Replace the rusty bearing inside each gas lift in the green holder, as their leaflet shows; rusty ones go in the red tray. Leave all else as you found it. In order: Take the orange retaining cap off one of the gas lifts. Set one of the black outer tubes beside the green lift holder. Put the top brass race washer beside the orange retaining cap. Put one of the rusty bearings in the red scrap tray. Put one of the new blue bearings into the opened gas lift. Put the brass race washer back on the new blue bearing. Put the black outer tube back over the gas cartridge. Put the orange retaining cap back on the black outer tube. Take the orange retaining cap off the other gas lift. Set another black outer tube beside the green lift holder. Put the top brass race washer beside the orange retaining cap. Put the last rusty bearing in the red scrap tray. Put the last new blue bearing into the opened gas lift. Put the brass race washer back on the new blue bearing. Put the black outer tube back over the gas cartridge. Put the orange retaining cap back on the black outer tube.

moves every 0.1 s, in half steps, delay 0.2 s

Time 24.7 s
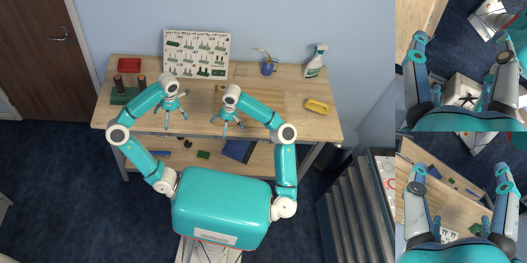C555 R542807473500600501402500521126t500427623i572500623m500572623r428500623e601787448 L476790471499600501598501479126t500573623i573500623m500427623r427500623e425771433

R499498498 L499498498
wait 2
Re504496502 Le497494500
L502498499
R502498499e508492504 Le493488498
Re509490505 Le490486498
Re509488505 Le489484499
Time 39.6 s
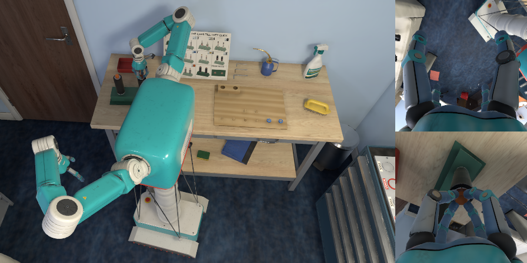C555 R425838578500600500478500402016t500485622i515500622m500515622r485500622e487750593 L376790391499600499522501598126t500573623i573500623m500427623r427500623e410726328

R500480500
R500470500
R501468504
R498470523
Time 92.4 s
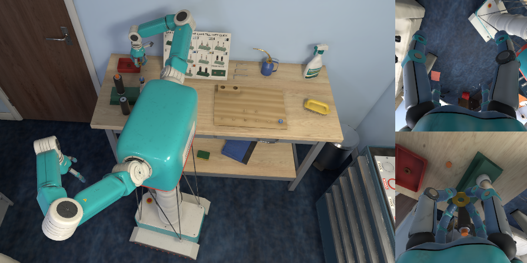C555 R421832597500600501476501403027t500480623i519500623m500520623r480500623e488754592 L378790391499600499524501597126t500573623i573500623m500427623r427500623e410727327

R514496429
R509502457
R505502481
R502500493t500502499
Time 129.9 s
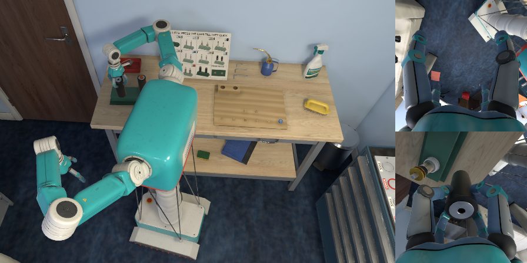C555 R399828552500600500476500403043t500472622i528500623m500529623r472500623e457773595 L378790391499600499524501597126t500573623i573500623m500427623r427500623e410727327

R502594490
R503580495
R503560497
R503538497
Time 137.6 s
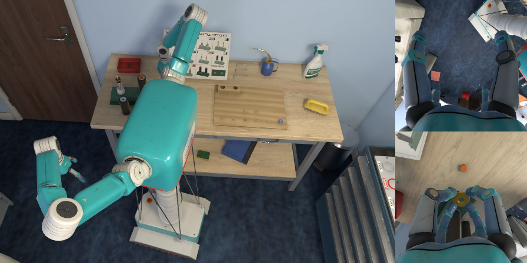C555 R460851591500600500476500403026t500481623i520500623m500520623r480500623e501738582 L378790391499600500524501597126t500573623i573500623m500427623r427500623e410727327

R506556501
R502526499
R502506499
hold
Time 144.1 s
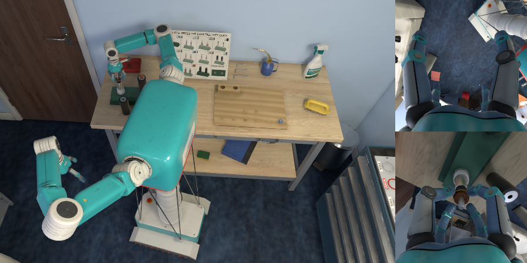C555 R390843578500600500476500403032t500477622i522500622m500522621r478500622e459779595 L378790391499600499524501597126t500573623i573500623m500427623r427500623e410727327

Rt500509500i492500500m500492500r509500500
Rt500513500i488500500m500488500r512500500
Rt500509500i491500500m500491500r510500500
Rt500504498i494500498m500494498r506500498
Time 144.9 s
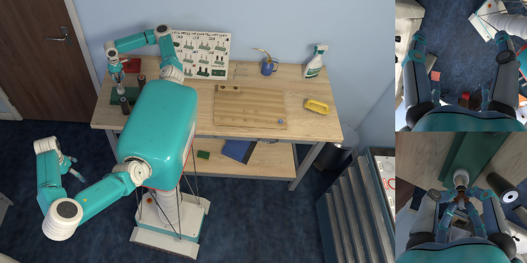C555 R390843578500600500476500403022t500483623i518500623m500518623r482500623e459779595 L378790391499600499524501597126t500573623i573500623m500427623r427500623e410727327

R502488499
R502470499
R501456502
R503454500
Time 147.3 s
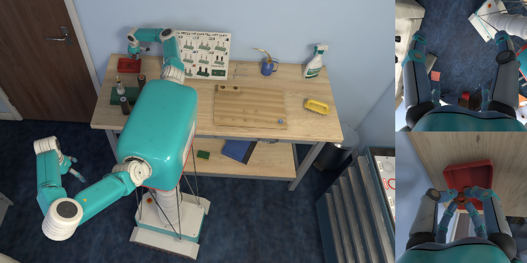C555 R403863645487597522417501444022t500483623i517500623m500518623r482500623e467786596 L378790391499600499524501597126t500573623i573500623m500427623r427500623e410727327

hold
hold
hold
R496496501503494500500
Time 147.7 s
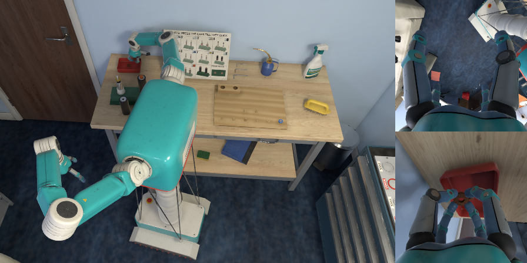C555 R403869646486596524414500448022t500483623i517500623m500518623r482500623e466789595 L378790391499600499524501597126t500573623i573500623m500427623r427500623e410727327

R488500502506488498500
R483502501509482498500
R483502501509480498500
R483502501509480498500
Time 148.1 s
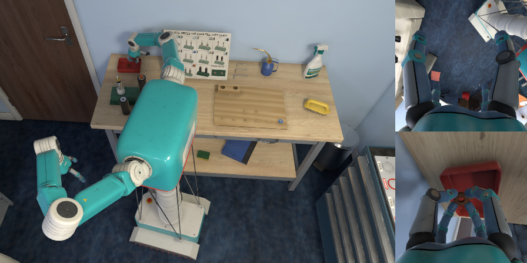C555 R402869646485595526418503443022t500483623i517500623m500518623r482500623e465790595 L378790391499600499524501597126t500573623i573500623m500427623r427500623e410727327

R484506503509480498500
R488524502507484499500
R493540501504490499500
R498542501
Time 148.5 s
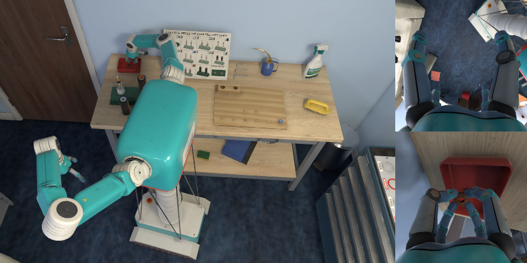C555 R398871647482594530428508432022t500483623i517500623m500518623r482500623e463792594 L378790391499600499524501597126t500573623i573500623m500427623r427500623e410727327

R502534499
R502516499
hold
R500496500
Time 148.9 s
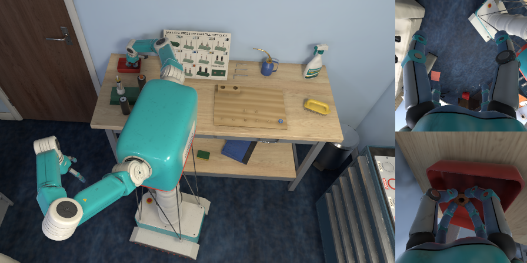C555 R397880647482594530430509430022t500483623i517500623m500518623r482500623e460798592 L378790391499600499524501597126t500573623i573500623m500427623r427500623e410727327

hold
Rt500501500i497499499m500497499r502499500
Ri499500500m500499500r501500500
Rt500499500i501500500m500501500r499500500
Rt500498500i502500500m500502500r498500500
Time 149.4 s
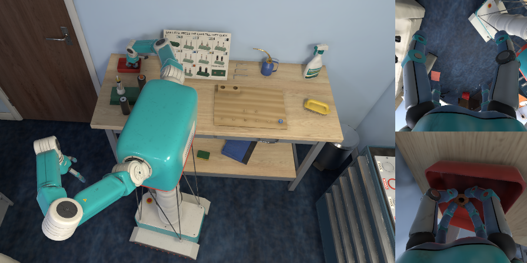C555 R397880647482594530429509430022t500483623i517500623m500518623r482500623e459799592 L378790391499600499524501597126t500573623i573500623m500427623r427500623e410727327

Rt500496500i504500500m500503500r497500500
Rt500496500i505500500m500505500r495500500
Rt500496500i505500500
Rt500497500
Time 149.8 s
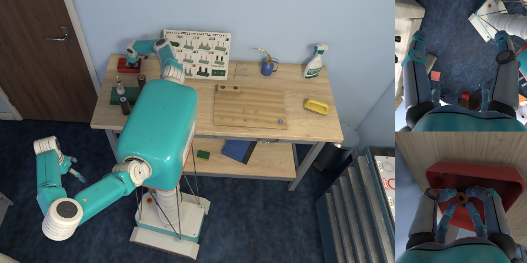C555 R397880647482594530429509430028t500480623i520500623m500521623r479500623e459799592 L378790391499600499524501597126t500573623i573500623m500427623r427500623e410727327

R503496500
hold
Rt500499500
R500494500
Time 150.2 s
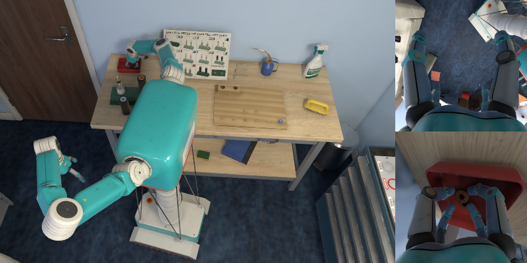C555 R397880647482594530429509430035t500476623i524500623m500524623r476500623e459799592 L378790391499600499524501597126t500573623i573500623m500427623r427500623e410727327

R500490500
R502472499
R503452497500498500500
R508430494495490497500
R516416482490482490500e530440514
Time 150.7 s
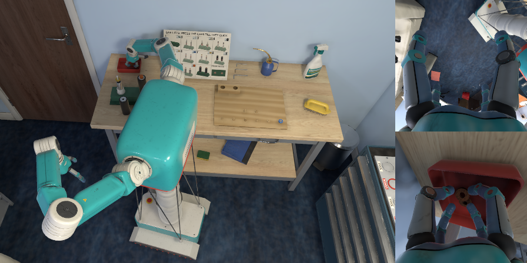C555 R397878647482594530430509430036t500475623i524500623m500524623r476500623e460797593 L378790391499600499524501597126t500573623i573500623m500427623r427500623e410727327

R533418465488476489500e542432517
R550430451487474487500e559430512
R560446441487474487500
R567460433487474487500
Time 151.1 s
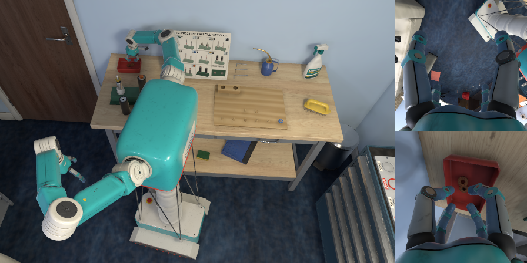C555 R401862642484596523439509421036t500475623i524500623m500524623r476500623e468784596 L378790391499600499524501597126t500573623i573500623m500427623r427500623e410727327

R570472430487474487500
R571478429487474487500
R570486428486474486500
R568492432487476487500
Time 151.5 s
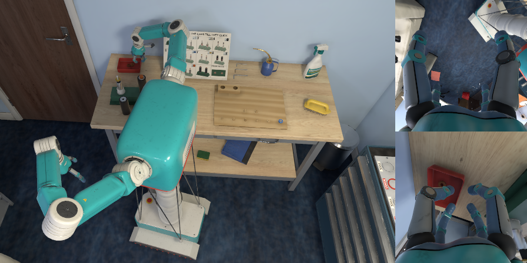C555 R415853628490599511456506410036t500475623i524500623m500524623r476500623e481770596 L378790391499600499524501597126t500573623i573500623m500427623r427500623e410727327

R555496445490482490500
R538496461494488492500
R520498481496492495500
hold
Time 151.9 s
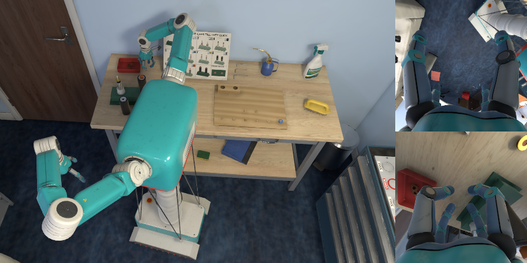C555 R429851613498600502473501404036t500475623i524500623m500524623r476500623e488759593 L378790391499600499524501597126t500573623i573500623m500427623r427500623e410727327

hold
hold
L501498502
R501496502 B499501496
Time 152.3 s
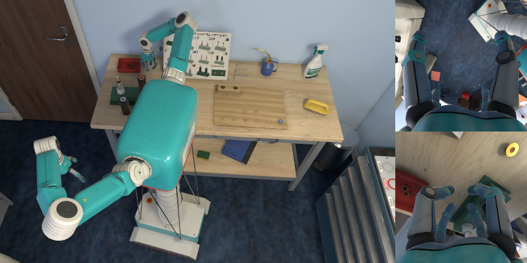C555 R432852611500600500476500403036t500475623i524500623m500524623r476500623e489758593 L378790391499600499524501597126t500573623i573500623m500427623r427500623e410727327

B499501488
B498501478
B497501469
B497500463
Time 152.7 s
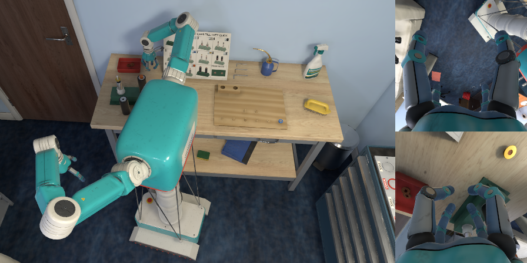C555 R435852611500600500474500403036t500475623i524500623m500524623r476500623e491758592 L377790393499600499526501596126t500573623i573500623m500427623r427500623e409727327

B497499456
R500498500 L497496503 B496498447
R503498500 B495498441
R504496499 B495496436
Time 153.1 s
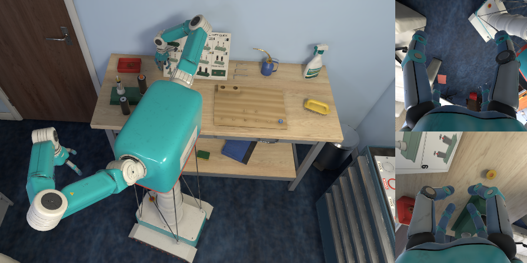C555 R456852613500600500463500407036t500475623i524500623m500524623r476500623e508758588 L372790402499600500537501593126t500573623i573500623m500427623r427500623e397727333

B494494431
L500498503 B494493423
L500498503 B494493416
R503496497500502500500 B494491413
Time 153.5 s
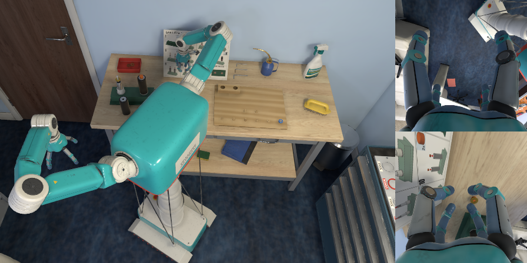C555 R489851609500600500446500416036t500475623i524500623m500524623r476500623e534757576 L368790418499600500554501584126t500573623i573500623m500427623r427500623e380727345

R502496499 L500498500500502500500 B493489411
B493487408
B494486403
R503498500 B495484406
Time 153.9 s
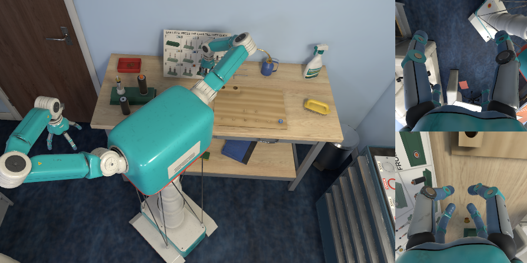C555 R526851598500600500429500430036t500475623i524500623m500524623r476500623e562757556 L365790439499600500572501570126t500573623i573500623m500427623r427500623e361726365

B495483411
B494481417
B494479422
B495478426
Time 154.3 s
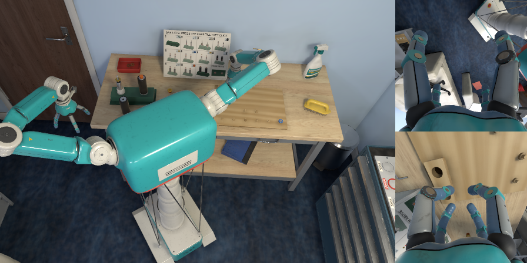C555 R563852577500600500413500450036t500475623i524500623m500524623r476500623e587757527 L368790463499600500587501550126t500573623i573500623m500427623r427500623e346726392

R500498500 B495476431
B495475441
R498496501 B495474449
L499496496 B495472458
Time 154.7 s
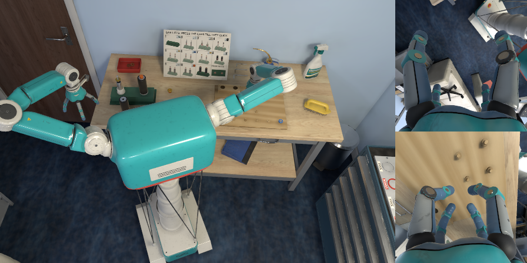C555 R588852555500600500405500468036t500475623i524500623m500524623r476500623e602757500 L374790481499600500595501532126t500573623i573500623m500427623r427500623e338726417

R498498501 L500496497500498500500 B495471468
B495470474
R498498501 B496469484
R498496501500498500500 L499498498
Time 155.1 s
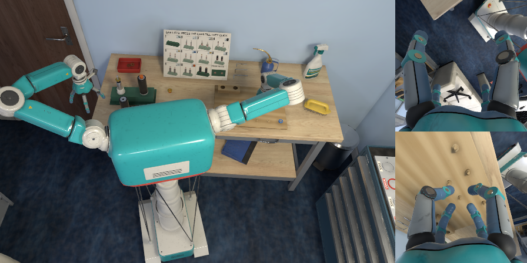C555 R599851541500600500402500479036t500475623i524500623m500524623r476500623e608757483 L378790491499600500598501522126t500573623i573500623m500427623r427500623e335727433

hold
R500496500
hold
hold
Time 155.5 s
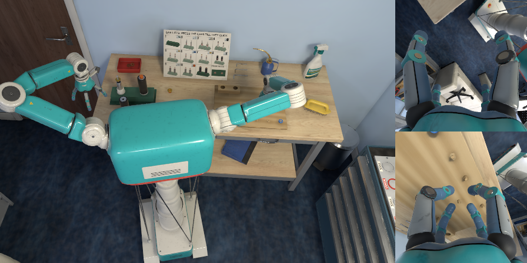C555 R601852538500600500402500481036t500475623i524500623m500524623r476500623e609758478 L379790494499600500598501519126t500573623i573500623m500427623r427500623e335727438

hold
hold
hold
hold
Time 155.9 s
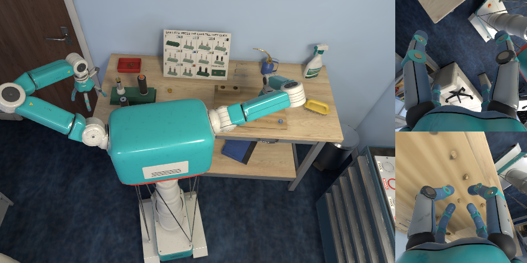C555 R601851539500600500402500480036t500475623i524500623m500524623r476500623e609758479 L379790493499600500598501520126t500573623i573500623m500427623r427500623e335727437

hold
R516508497t500496500i504500500m500504500r496500500 L500498500 B500500500
R535520495t500493500i507500500m500507500r493500500
R550532498r493500500
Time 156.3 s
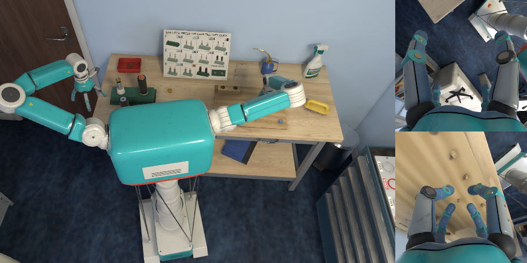C555 R601852539500600500402500480036t500475623i525500623m500524623r476500623e609758479 L379790493499600500598501520126t500573623i573500623m500427623r427500623e335727437

R571540483500502500500 L504496499500502500500
R584544473i502500500m500502500 L506494495
R580546484 L503496497
R573546495
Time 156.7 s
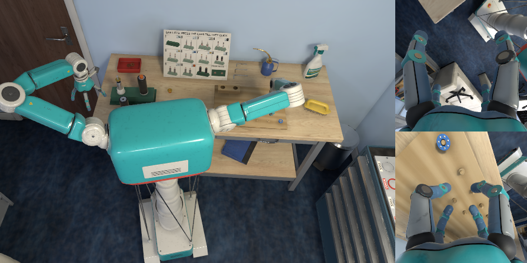C555 R614860537500600500402500480049t500469623i531500623m500531623r469500623e609761481 L379790493499600500598501519126t500573623i573500623m500427623r427500623e335726437

R567542497 L498498501500498500500
R555532494
R539520494 L499496493
R519508498
